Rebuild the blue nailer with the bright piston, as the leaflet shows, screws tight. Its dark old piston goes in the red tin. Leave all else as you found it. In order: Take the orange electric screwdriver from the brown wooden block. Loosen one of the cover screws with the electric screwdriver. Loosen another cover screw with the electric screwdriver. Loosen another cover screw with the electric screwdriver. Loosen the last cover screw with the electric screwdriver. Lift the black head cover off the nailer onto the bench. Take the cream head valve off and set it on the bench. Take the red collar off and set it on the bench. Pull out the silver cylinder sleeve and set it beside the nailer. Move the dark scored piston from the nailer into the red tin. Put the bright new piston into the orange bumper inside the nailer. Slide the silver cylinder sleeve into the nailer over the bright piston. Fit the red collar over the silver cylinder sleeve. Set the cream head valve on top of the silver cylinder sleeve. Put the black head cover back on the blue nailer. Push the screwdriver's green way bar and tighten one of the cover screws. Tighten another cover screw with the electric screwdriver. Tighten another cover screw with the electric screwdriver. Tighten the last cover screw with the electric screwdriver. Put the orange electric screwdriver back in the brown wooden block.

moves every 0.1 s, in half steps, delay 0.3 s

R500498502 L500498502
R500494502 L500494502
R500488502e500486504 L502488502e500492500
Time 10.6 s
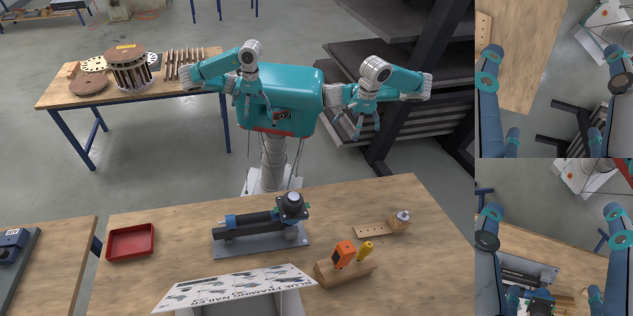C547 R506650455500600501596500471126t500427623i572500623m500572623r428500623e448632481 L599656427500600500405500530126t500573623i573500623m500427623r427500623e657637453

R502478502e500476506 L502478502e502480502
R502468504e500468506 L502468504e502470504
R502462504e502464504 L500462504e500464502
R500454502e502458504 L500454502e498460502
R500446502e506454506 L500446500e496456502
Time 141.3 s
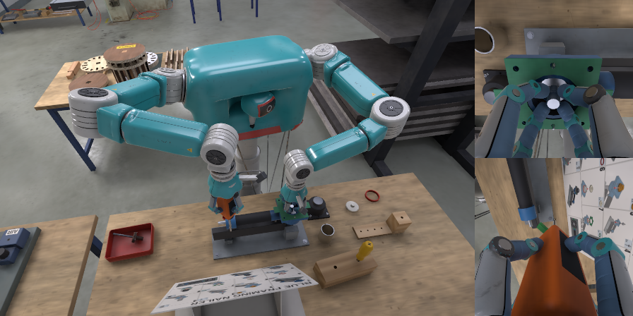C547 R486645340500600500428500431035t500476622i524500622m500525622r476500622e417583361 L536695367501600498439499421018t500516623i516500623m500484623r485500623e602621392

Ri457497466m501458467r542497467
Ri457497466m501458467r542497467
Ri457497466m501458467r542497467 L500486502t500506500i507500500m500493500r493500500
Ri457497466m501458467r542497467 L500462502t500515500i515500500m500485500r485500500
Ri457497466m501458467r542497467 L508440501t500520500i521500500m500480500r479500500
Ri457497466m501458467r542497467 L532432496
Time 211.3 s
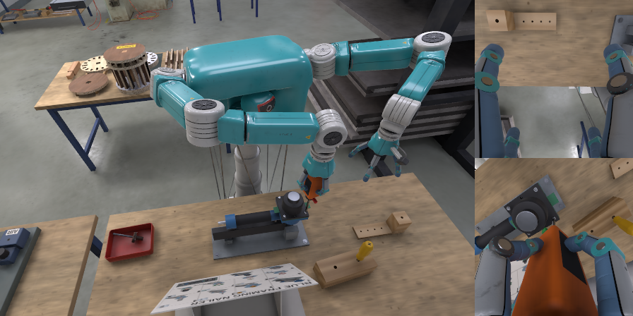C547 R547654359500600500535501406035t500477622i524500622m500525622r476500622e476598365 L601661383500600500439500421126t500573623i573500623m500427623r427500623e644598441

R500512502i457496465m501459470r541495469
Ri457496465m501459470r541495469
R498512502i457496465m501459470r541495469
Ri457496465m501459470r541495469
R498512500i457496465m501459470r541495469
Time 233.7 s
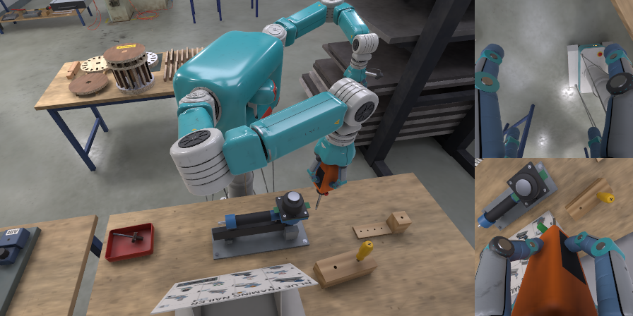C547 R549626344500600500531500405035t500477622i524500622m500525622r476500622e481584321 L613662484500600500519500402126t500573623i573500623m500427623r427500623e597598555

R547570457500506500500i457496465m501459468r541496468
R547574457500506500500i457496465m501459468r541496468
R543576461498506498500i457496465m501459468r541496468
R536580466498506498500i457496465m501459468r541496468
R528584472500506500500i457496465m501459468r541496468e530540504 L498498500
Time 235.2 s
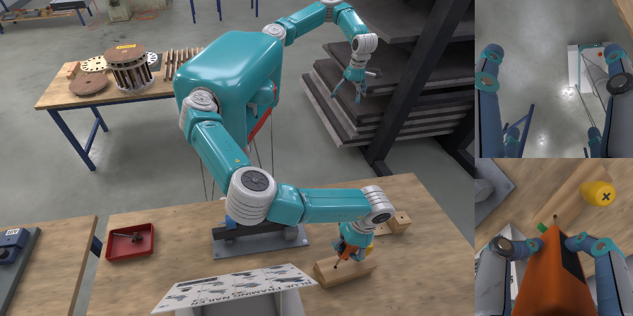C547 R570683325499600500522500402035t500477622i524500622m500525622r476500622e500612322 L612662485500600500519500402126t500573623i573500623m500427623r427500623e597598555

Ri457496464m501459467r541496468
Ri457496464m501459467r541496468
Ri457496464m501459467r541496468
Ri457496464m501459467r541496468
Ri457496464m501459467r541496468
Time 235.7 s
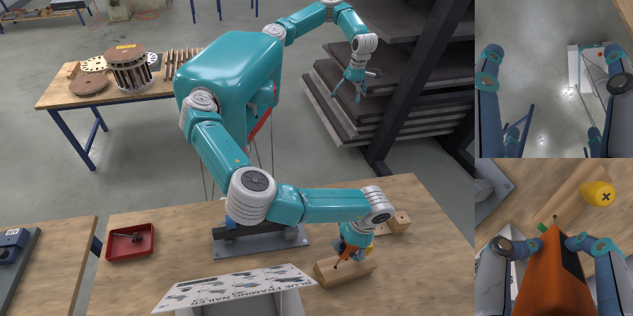C547 R570683325499600500522500402035t500477622i524500622m500525622r476500622e500612322 L612662485500600500519500402126t500573623i573500623m500427623r427500623e597598555

Ri457496464m501459467r541496468
Ri457496464m501459467r541496468
Ri457496464m501459467r541496468
R500496500i457496464m501459467r541496468
R500500500i457496464m501459467r541496468
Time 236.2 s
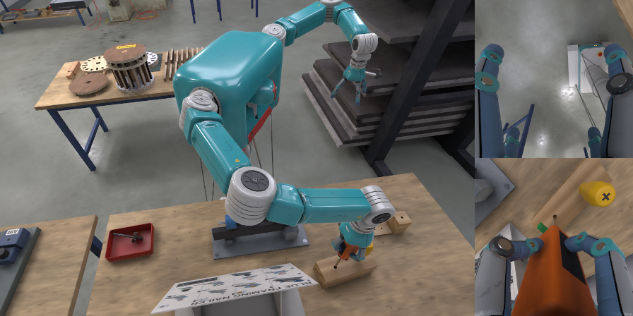C547 R570683325499600500522500402035t500477622i524500622m500525622r476500622e500612322 L612662485500600500519500402126t500573623i573500623m500427623r427500623e597598555

R498502500i457496465m501459467r541496468
R498500500i457496465m501459467r541496468
R498502502i457496464m501459467r541496468
R498506502i457496464m501459467r541496468
R498508502i457496464m501459467r541496468
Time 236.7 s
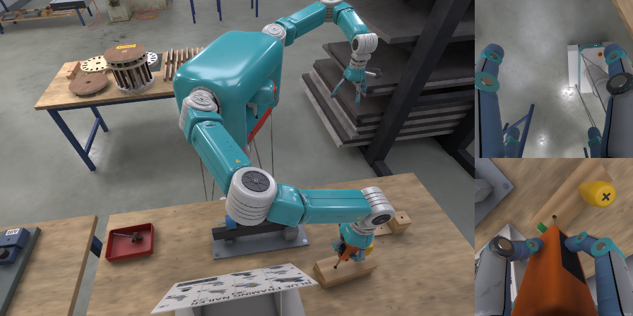C547 R571684324499600500522500402035t500477622i524500622m500525622r476500622e500613322 L612662485500600500519500402126t500573623i573500623m500427623r427500623e597598555

R498506502i457496465m501459467r541496468
R498506502i457496465m501459467r541496468
R498504502i457496464m501459467r541496468
R498500502i457496464m501459467r541496468
Ri457496465m501459467r541496468
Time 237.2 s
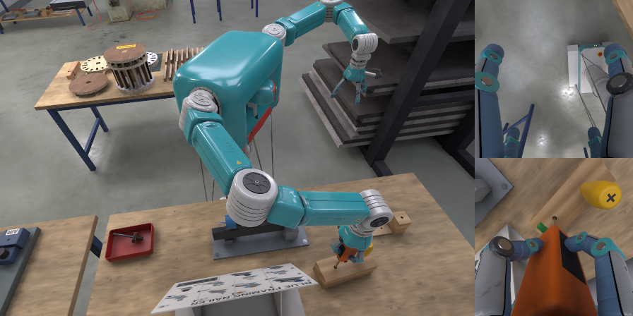C547 R570687324499600500522500402035t500477622i524500622m500525622r476500622e501614323 L612662485500600500519500402126t500573623i573500623m500427623r427500623e597598555

R498496502i457496465m501459467r541496468
Ri457496465m501459467r541496468
Ri457496464m501459467r541496468
Ri457496464m501459467r541496468
R498502502i457496465m501459467r541496468
R498518502i457496465m501459467r541496468
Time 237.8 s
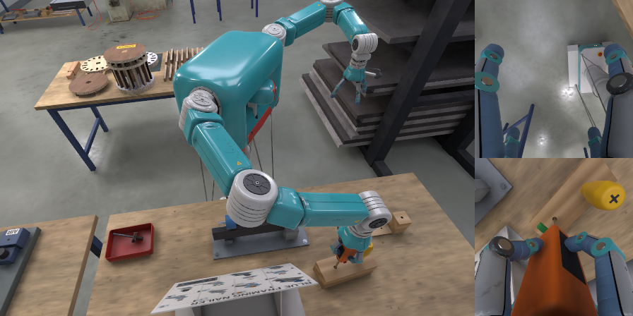C547 R570688324499600500522500402035t500477622i524500622m500525622r476500622e501615323 L612662485500600500519500402126t500573623i573500623m500427623r427500623e597598555

R498532500i457496465m501459467r541496468
R498536500i457496464m501459467r541496468
R498532502i457496465m501459467r541496468
R498528502i457496465m501459467r541496468
R498520502i457496465m501459467r541496468
R498514502i457496465m501459467r541496468e504506502
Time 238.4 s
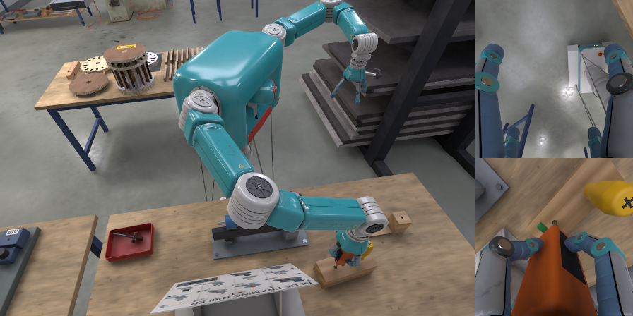C547 R570696324499600500521500402035t500477622i524500622m500525622r476500622e502620324 L612662485500600500519500402126t500573623i573500623m500427623r427500623e597598555

R498506502i457496465m501459467r541496468e506500502
Ri457496465m501459467r541496468
R498496500i457496465m501458467r541496468
Ri457496465m501458467r541496468
Rt500530481i457496465m501459467r541496468
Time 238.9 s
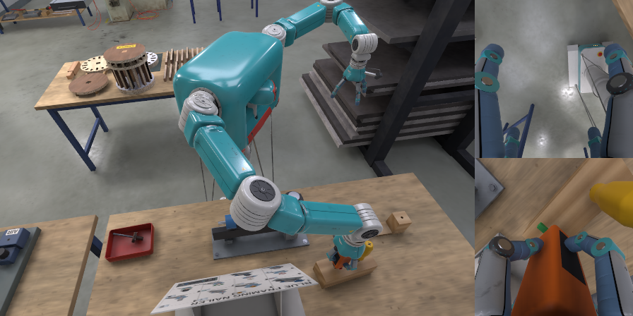C547 R570701325499600500521500402035t500477622i524500622m500525622r476500622e503622324 L612661485500600500519500402126t500573623i573500623m500427623r427500623e597598556

Ri457496465m501458467r541496468
Rt500531480i457496465m501459467r541496468
Ri457496465m501459467r541496468
Ri457496465m501459467r541496468
Rt500531481i457496465m501458467r541496468
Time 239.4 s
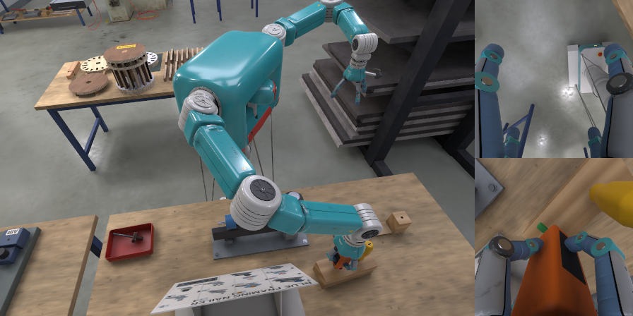C547 R570701324499600500522500402035t500476622i524500622m500525622r476500622e503622324 L612662485500600500519500402126t500573623i573500623m500427623r427500623e597598555

Ri457496465m501458467r541496468
Rt500531480i457496465m501458467r541496468
R498498502t500526485i463498474m501464476r536498477
Rt500511496i483498493m500484494r516498494
Rt500499500i500500501m500500501r500500501
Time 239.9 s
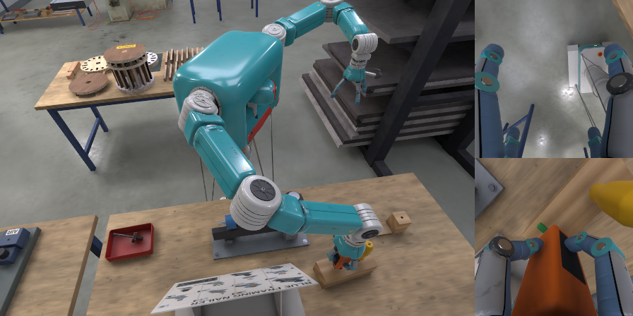C547 R570701324499600500521500402035t500476622i524500622m500525622r476500622e503622324 L612662485500600500519500402126t500573623i573500623m500427623r427500623e597598555

Rt500498500i501500500m500501500r499500500
Rt500497500i502500500m500502500r498500500
hold
Rr499500499
Ri501500499
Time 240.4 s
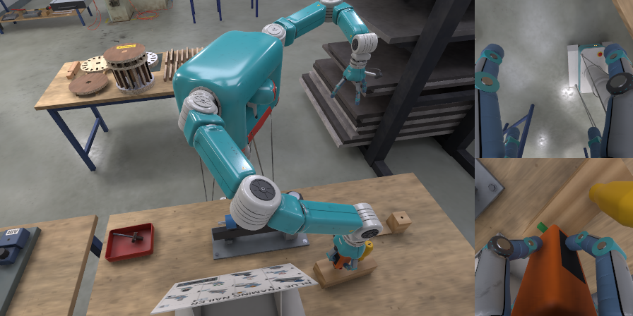C547 R570701324499600500521500402040t500474622i527500623m500527623r474500623e503622324 L612662485500600500519500402126t500573623i573500623m500427623r427500623e597598555

R498498500
hold
hold
R498484502t500498500i502500501m500503500r497500501
R498470502t500493500i507500501m500507500r492500501
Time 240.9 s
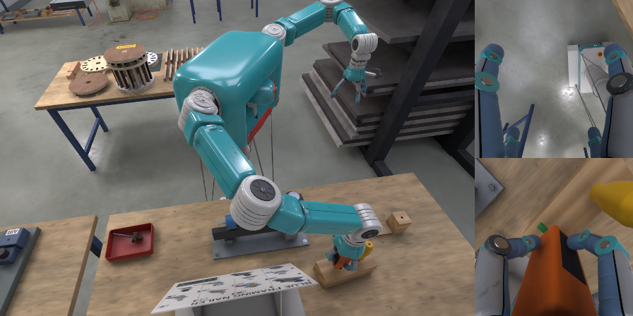C547 R570702324499600500521500402042t500472622i528500622m500528623r473500622e503622324 L612662485500600500519500402126t500573623i573500623m500427623r427500623e597598555

R500454500t500492500i507500501m500507500r492500501
R500440500m500506500
R498426500i503500500r497500500
R498416502r498500500
R492408503e488448495
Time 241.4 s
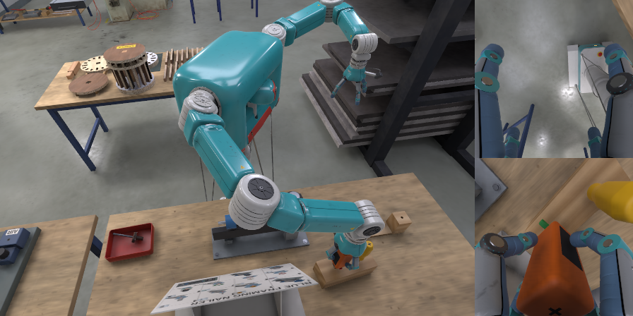C547 R570694324499600500521500402055t500465622i534500623m500534623r466500623e501617323 L612662485500600500519500402126t500573623i573500623m500427623r427500623e597598555

R481410509t500499500 Le500500500
R458430527
R437454542
R427478545
R435482540
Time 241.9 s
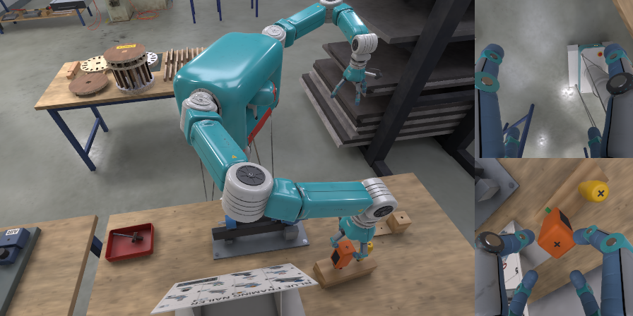C547 R568672326500600500522500402060t500463622i536500623m500536623r464500623e495603321 L612661485500600500519500402126t500573623i573500623m500427623r427500623e597597555

R448488535
R458490527
R475494514
hold
hold
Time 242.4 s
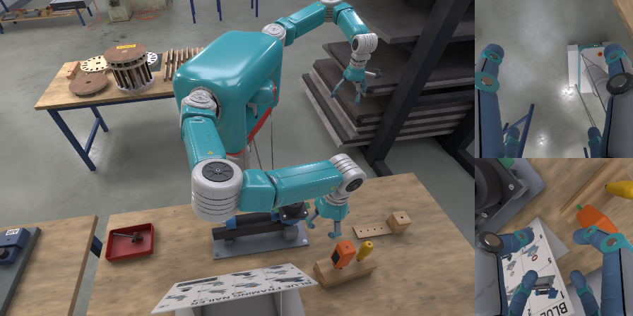C547 R551667337500600500522500402060t500463622i536500623m500537623r463500623e482599317 L612662485500600500519500402126t500573623i573500623m500427623r427500623e597598555

hold
hold
hold
hold
hold
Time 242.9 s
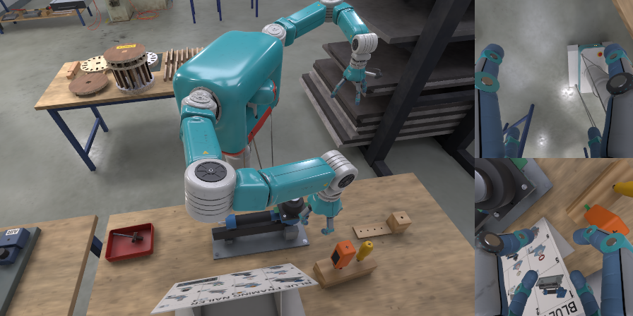C547 R549667338499600500522500402060t500463622i536500623m500537623r463500623e481599317 L612662485500600500519500402126t500573623i573500623m500427623r427500623e597598555

hold
hold
hold
hold
hold
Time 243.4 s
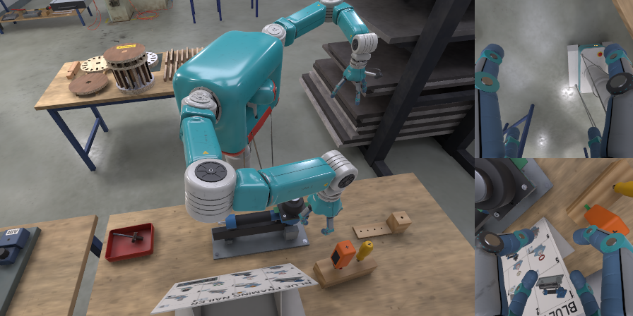C547 R549667338499600500522500402060t500463622i536500623m500537623r463500623e481599317 L612662485500600500519500402126t500573623i573500623m500427623r427500623e597598555

hold
hold
hold
hold
hold
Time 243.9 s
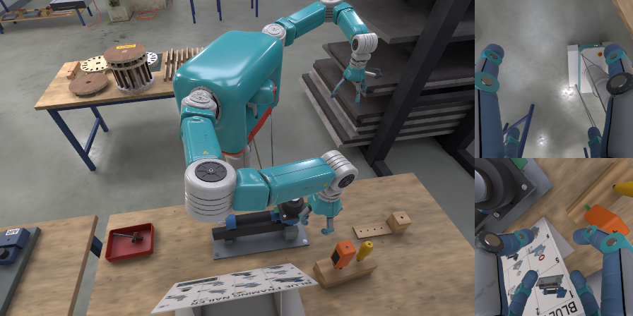C547 R549667338499600500522500402060t500463622i536500623m500537623r463500623e481599317 L612662485500600500519500402126t500573623i573500623m500427623r427500623e597598555

hold
hold
hold
hold
hold
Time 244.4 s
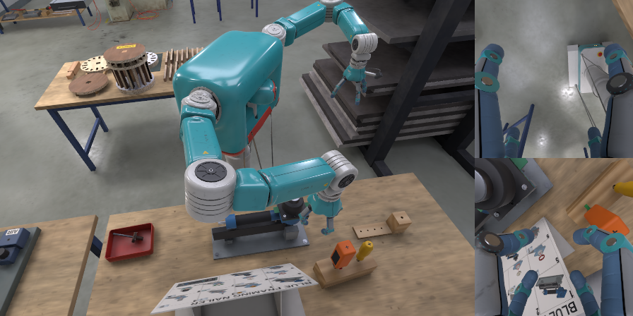C547 R549667338499600500522500402060t500463622i536500623m500537623r463500623e481599317 L612662485500600500519500402126t500573623i573500623m500427623r427500623e597598555

done
